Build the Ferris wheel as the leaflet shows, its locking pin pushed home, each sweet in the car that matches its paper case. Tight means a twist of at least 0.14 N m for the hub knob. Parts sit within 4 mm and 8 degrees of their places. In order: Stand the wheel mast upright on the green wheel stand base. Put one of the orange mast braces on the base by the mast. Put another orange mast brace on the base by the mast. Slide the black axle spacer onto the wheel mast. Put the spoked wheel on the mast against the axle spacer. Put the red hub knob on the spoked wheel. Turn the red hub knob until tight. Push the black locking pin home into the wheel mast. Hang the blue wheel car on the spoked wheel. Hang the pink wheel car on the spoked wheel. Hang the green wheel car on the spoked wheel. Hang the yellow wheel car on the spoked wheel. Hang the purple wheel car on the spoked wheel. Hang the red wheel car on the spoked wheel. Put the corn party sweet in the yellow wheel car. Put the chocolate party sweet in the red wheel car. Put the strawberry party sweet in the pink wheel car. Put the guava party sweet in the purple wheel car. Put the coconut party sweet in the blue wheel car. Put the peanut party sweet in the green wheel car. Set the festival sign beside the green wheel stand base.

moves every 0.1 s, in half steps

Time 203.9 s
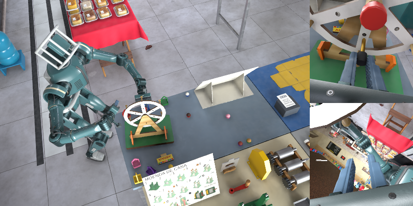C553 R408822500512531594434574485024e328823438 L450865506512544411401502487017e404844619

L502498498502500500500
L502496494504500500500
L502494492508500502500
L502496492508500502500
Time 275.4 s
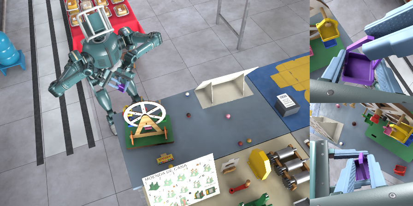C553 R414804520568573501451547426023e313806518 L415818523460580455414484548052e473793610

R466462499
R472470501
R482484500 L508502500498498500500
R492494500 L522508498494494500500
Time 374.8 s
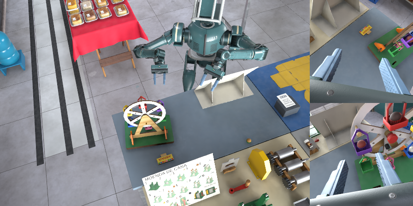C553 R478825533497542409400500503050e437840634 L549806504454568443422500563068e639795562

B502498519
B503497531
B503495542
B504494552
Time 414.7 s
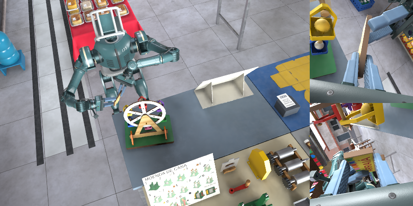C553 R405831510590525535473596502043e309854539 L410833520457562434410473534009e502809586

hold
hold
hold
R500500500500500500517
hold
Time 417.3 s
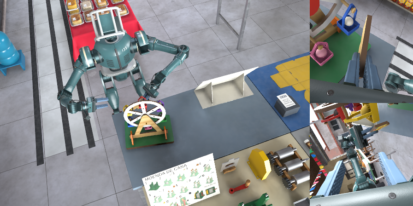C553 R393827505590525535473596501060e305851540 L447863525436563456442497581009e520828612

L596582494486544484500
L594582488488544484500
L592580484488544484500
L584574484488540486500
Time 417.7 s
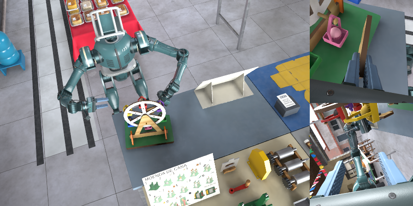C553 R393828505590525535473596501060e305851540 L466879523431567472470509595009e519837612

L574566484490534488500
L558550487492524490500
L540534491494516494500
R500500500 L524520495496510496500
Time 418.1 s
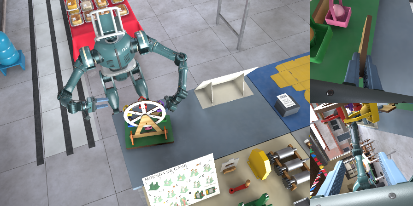C553 R393828505590525535473596501060e305851540 L477889520431569479486515598009e516841606

L510508498
hold
hold
hold
L500504498
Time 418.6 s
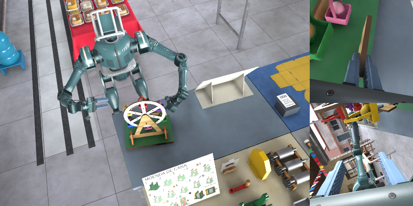C553 R393828505590525535473596501060e305851540 L478890520431570480487515598009e515842606

L500508498500502498500
L500512500
L502510500498502498500
L502510500
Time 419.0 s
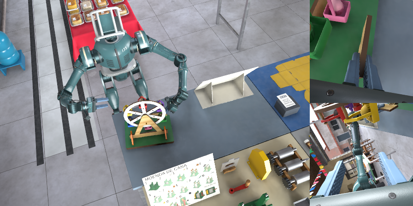C553 R393828505590525535473596501060e305851540 L478892520432570480489516598009e515842605

L502510500
L500508500
L500506500
L500504500
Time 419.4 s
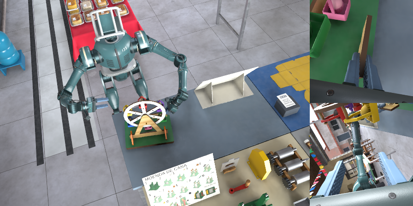C553 R393828505590525535473596501060e305851540 L478893520432570480489517598009e514843605

hold
L500504500
hold
L500500500
hold
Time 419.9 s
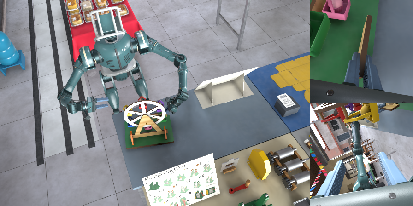C553 R393828505590525535473596501060e305851540 L478893520431570480488517598009e514843605

hold
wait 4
L500500502
L500500504
L500500506
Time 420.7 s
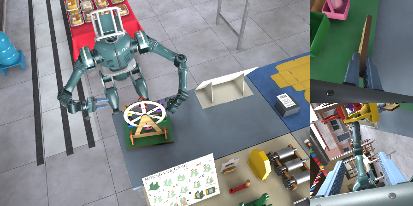C553 R393828505590525535473596501060e305851540 L478893520432570480489517598009e515843605

L500502504
L500502502504500500500
L500502498508500500500
L502504496512500502500
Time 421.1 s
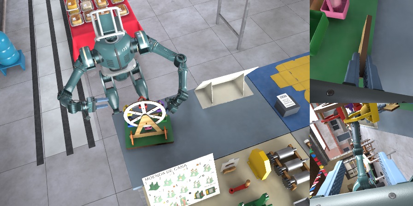C553 R393828505590525535473596501060e305851540 L478894521432571482488514598009e514843605

L502506494516500502500
L502508494516500502500
L502508494514500500500
L502508496510500500500
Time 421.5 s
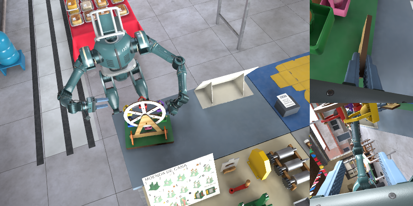C553 R393828505590525535473596501060e305851540 L478895520430571490488503599009e511843599

L502510498
L502512498
L502512500
L502510500
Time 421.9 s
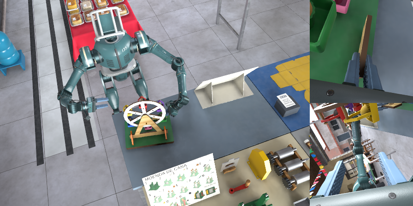C553 R393828505590525535473596501060e305851540 L478897519430571491488501599009e509844597

L502510500
L502510498
L502510498
hold
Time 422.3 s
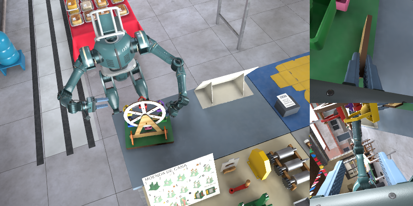C553 R393827505590525535473596501060e305851540 L478898519430571491488501599009e509845597

hold
hold
L500502500500500500500
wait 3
L500500500
hold
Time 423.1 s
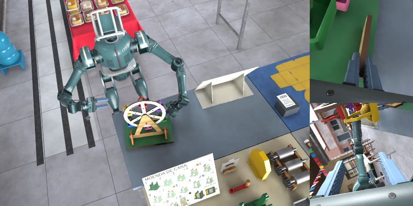C553 R393828505590525535473596501060e305851540 L478898519430571491488501599009e509845597

hold
hold
L500500500500500500523
hold
hold
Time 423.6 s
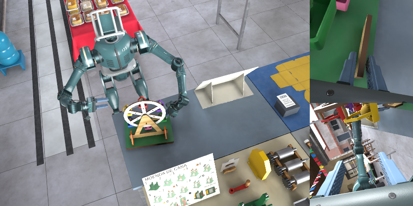C553 R393828505590525535473596501060e305851540 L478898519430571491488501599023e509845597

hold
hold
hold
L502498500
L512494500
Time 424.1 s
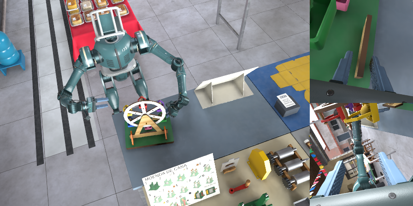C553 R393828505590525535473596501060e305851540 L478898519430571491488501599032e509845597

L522486502
L534470503
L540456505500500498539
L540446505
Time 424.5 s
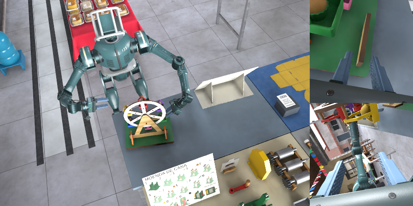C553 R393828505590525535473596501060e305851540 L485891520431572491488501599032e510842598

L538436505500500500500
L538420505
L538408505
L534414503
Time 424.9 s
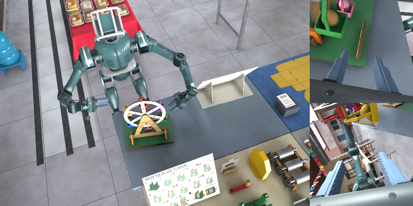C553 R393828505590525535473596501060e305851540 L493874521431571491488501599047e513835599

L530428503
L520450502
L512470502
L504486500
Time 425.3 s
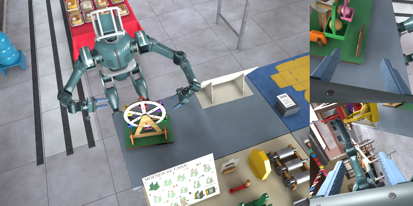C553 R393828505590525535473596501060e305851540 L497865522430571491488501599071e513830598

L502494500
hold
hold
hold
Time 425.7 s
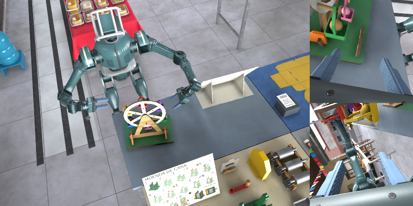C553 R393828505590525535473596501060e305851540 L497864522430571491488501599071e513829598

hold
hold
hold
hold
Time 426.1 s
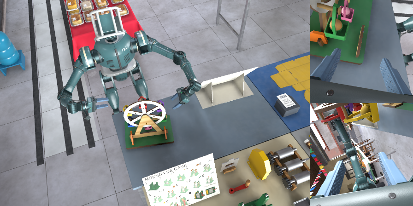C553 R393828505590525535473596501060e305851540 L497864522430571491488501599071e513829598

done
